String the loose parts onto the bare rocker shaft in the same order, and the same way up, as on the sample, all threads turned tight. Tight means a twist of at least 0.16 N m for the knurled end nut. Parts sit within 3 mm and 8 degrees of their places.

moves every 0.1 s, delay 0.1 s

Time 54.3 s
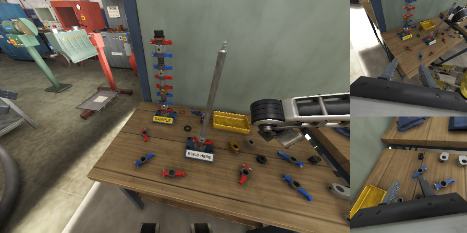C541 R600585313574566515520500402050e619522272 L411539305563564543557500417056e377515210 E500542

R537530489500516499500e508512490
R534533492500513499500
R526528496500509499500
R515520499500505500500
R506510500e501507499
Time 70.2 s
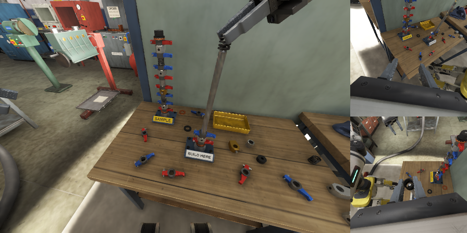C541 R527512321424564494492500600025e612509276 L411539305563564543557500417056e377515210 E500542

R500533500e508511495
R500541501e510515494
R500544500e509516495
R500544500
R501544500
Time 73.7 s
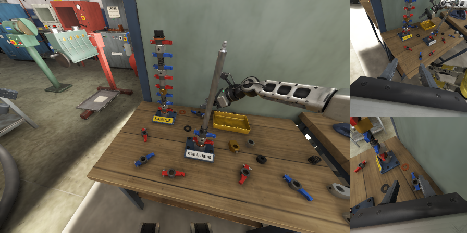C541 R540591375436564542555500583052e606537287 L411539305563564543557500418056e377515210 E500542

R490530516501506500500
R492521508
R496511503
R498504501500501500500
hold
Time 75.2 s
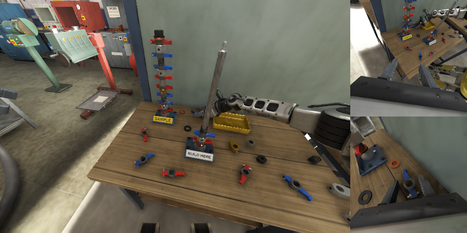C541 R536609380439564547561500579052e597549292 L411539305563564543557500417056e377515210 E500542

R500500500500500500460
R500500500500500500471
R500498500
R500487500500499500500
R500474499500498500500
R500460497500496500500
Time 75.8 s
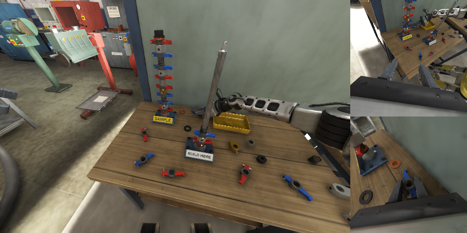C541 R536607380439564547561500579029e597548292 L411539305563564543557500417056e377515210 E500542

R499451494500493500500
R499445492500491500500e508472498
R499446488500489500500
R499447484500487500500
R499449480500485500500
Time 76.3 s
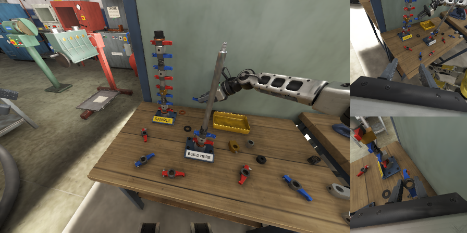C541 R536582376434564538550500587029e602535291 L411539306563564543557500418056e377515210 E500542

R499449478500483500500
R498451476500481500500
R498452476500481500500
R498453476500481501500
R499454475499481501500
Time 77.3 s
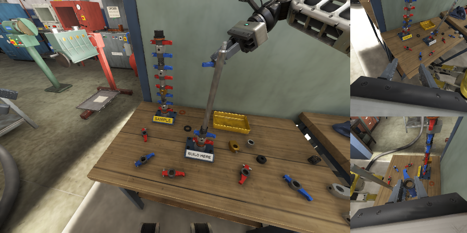C541 R535529350425565487483500599029e597515292 L411539305563564543557500417056e377515210 E500542

R497455468500481500500
R494460464499481500500
R489473458499483500500
R485487456500486500500e511495492
R487497464500491501500e515499492
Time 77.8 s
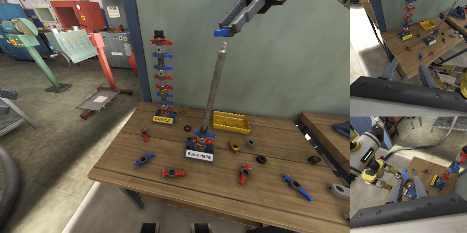C541 R533507332434565463451500587029e590506292 L411539305563564543557500417056e378515210 E500542

R490503476499496501500
R494504489
hold
hold
hold
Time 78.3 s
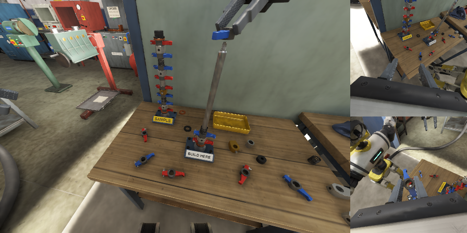C541 R528507320437564457444500583029e595506290 L411539305563564543556500417056e377515210 E500542

R500500500500499500500
R500501500
R500506500500500500500
R500512501500501500500
R500515501
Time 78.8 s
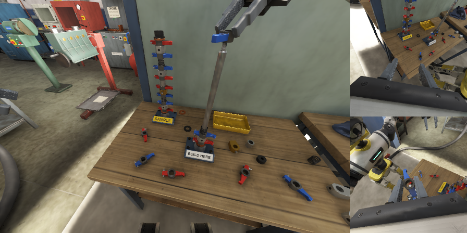C541 R528509320437564456443500582029e595507290 L411539305563564543557500417056e377515210 E500542

R500516500
R500519500500498500500
R501525500500496500500
R500535500500493500500
R501542500500490500500e500517505
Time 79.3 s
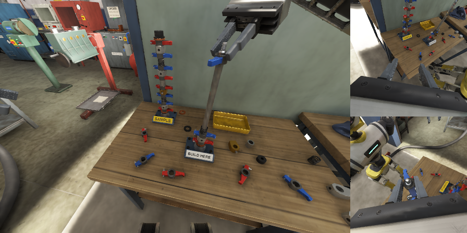C541 R528521320439564454440500580029e598512290 L411539305563564543557500418056e377515210 E500542

R501545500500488500500e497516506
R500546500500487500500
R501547500500486500500
R501546500500486500500
R500546500501487500500
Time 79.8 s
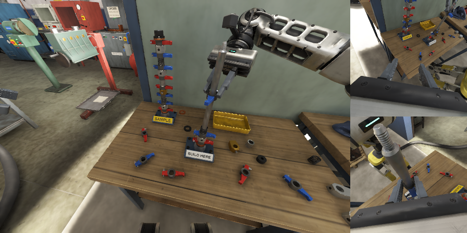C541 R528546320451564440422500563029e596523294 L411539305563564543557500418056e377515210 E500542

R501546500500487499500
R501545500500488500500
R501542500500490500500e489514506
R500532500500494500500e492511503
R500520500501496500517e496508501
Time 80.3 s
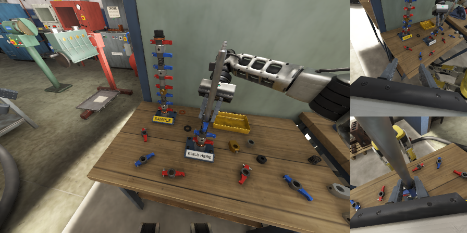C541 R529570320466564431411500545029e589533298 L411539305563564543557500418056e377515210 E500542

R500510500
hold
R500500500
hold
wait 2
R500490500500502499540
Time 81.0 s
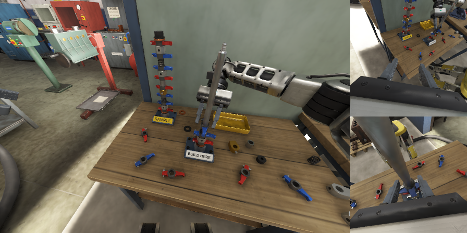C541 R529575320467564431410500543046e588536299 L411539305563564543557500418056e377515210 E500542

R500482500500504500540
R499486499500510500540
R499495499499515500519
R499499500500518500500
R499500500500518500500
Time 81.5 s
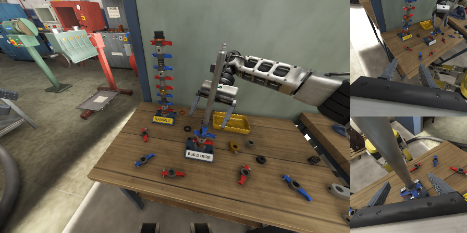C541 R528569319456564437418500558101e593535296 L411539305563564543556500417056e377515210 E500542

R499500500500518501500
R499500500500518501500
R499500500500518500500e522498483
R499500500500518500500
R499500500500518500500
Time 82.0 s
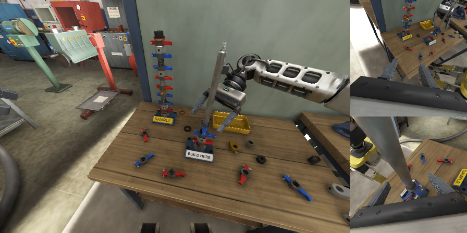C541 R527569319437564456443500582101e606535288 L411539305563564543556500417056e377515210 E500542

R499500501500518500500
R499500501500518501500
R499500500500518501500
R500500500500518500500
R500499501500518500500
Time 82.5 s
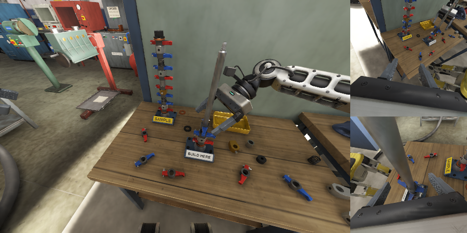C541 R527569320426564481475500597101e615535278 L411539305563564543556500417056e377515210 E500542

R500500501500518500500e512494484
R500501501500518500500
R499500501500517500500
R500501501500516500500
R500505501500513500500
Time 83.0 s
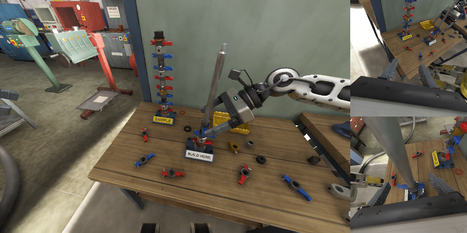C541 R527570320424564506508500600101e622533269 L411539305563564543557500417056e377515210 E500542

R500509500500509500500
R500514500
R500516500500501500500
R500511501
R500504500
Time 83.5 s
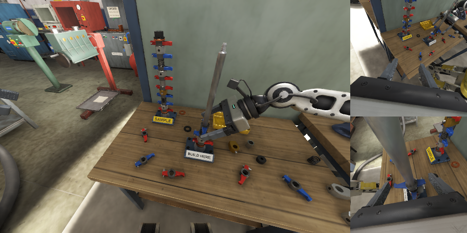C541 R527576320425564515520500598101e623533266 L411539305563564543557500417056e377515210 E500542

hold
R500500499500500500460
R500500500500500500460
R500500500500500500460
R500499500500500500490
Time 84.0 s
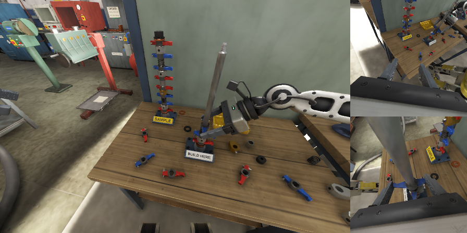C541 R527576320425564515520500598080e623534266 L411539305563564543557500418056e377515210 E500542

R500499500500499500490
R500499500500496500490
R500499500500492500500
R500499499500487500500
R501499499500483500500
R501500499500482500500
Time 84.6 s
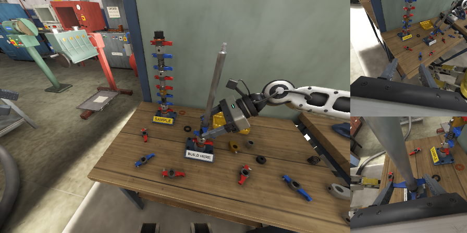C541 R527576320424565505507500600080e622535269 L411539305563564543557500418056e377515210 E500542

R501500499500482500500e490502515
R501500499501481500500
R502500499501481500500
R502500499500482500500
R501500499500482500500
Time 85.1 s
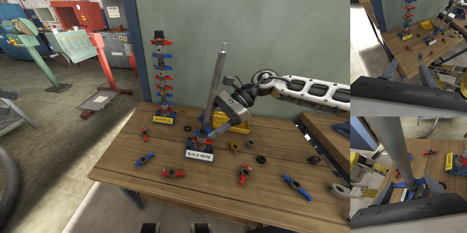C541 R528576319427564479472500596080e616536277 L411539305563564543557500418056e377515210 E500542

R501500499500482500500
R502500499500482500500
R502500500500481499500e481498517
R502500500500481499500
R502500500500481500500
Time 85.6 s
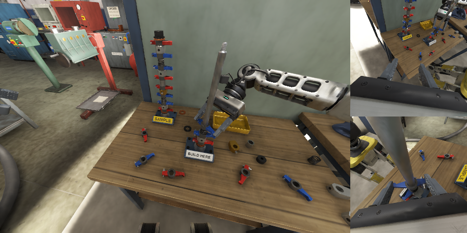C541 R528576319439564454440500580080e606537287 L411539305563564543557500418056e377515210 E500542

R502500500500482500500
R501500500500482500500
R502500500501482500500
R502500500500481500500
R502500500500481499500
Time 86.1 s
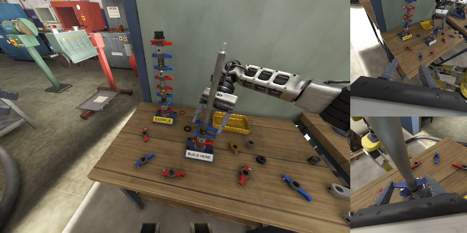C541 R529576318458564436416500554080e595538295 L411539305563564543557500418056e377515210 E500542

R502500500500482499500e477494511
R502500500500483500500
R501500500500487500500e483492507
R501500500500491500500
R500500500e494494503
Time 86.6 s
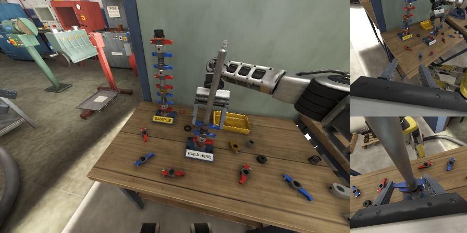C541 R530575319481564426403500525080e583534301 L411538305563564543557500417056e377515210 E500542

R500501500500499500517e498495501
Re499494499
hold
hold
hold
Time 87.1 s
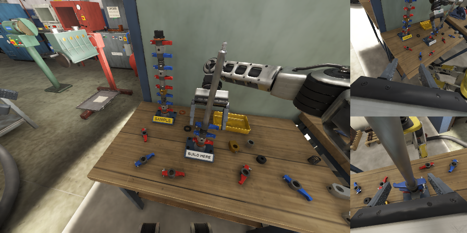C541 R530576319484564425402500521097e581532302 L411539305563564543557500417056e377515210 E500542

hold
R502491508504500499500
R504481516507500498500e495479500
R506471524509503498500e492470500
R509467529509507498500e493473498
R514477523506512499500
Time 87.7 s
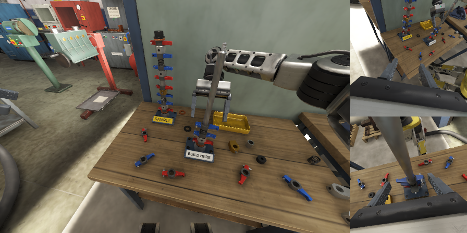C541 R532568325484571431403500523097e579524302 L411539306563564543557500418056e377515210 E500542

R517492513503517499480
R520504505500519500500
R520510499499518501500
R519515495498518501500
R519516494498519501500
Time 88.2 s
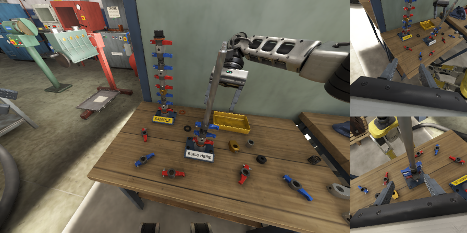C541 R541564331466574442414500551077e590521297 L411539305563564543556500417056e377515210 E500542

R519516494498519502500
R519516494498518502500
R519516494498518502500
R519516495498519502500
R519516495499519502500e526506475
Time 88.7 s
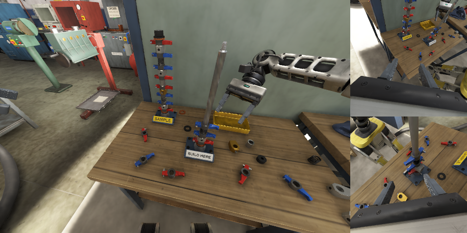C541 R552573328446571455437500577077e608527286 L411539305563564543556500417056e377515210 E500542

R519516494499518502500e524506474
R520516494499518503500e523506471
R520518494499518503500
R519521494499518502500
R516525494499518502500
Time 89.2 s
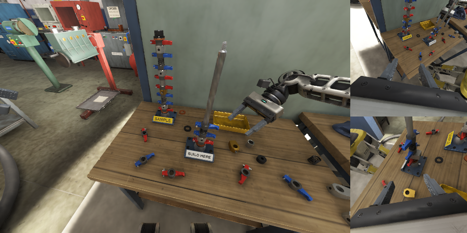C541 R562582325430567476468500595077e621530270 L411539305563564543556500417056e377515210 E500542

R508533495500518502500
R501539496500516502500
R497534497500511501500
R495524499500506501500
R495512500
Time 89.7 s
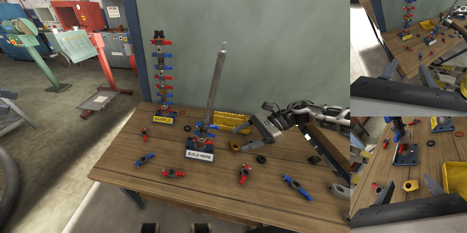C541 R566600322424565498497500600077e626536259 L411539305563564543556500417056e377515210 E500542

hold
hold
hold
hold
R501508499
R501516497
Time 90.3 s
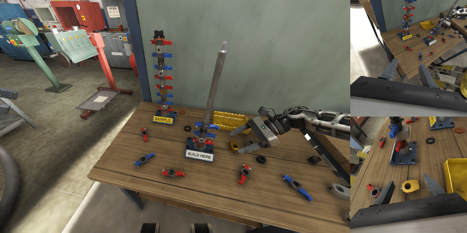C541 R565603322423564499499500600077e626538260 L411539305563564543557500417056e377515210 E500542

R500518498
R500515499
R500509500
hold
hold
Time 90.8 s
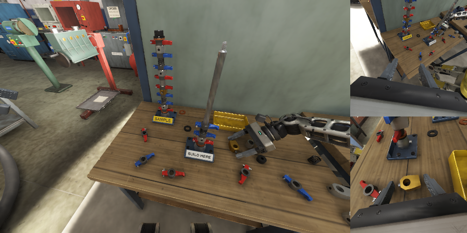C541 R565610321423564499499500600077e625540261 L411539305563564543557500417056e377515210 E500542

R500500500500501500460
R500500500500501500460
R500500499500500500460
R500500499500500500490
R500498500500500500490
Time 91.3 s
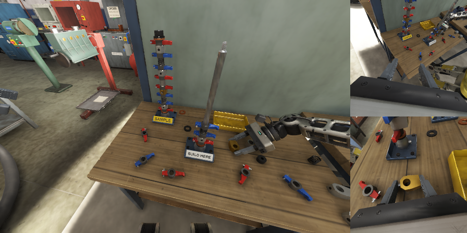C541 R565610321423564500500500600054e625540261 L411539305563564543557500417056e377515210 E500542

R500487500500500500490
R500473500e504488494
R499459500
R497449500500501500500
R496444501500502500500
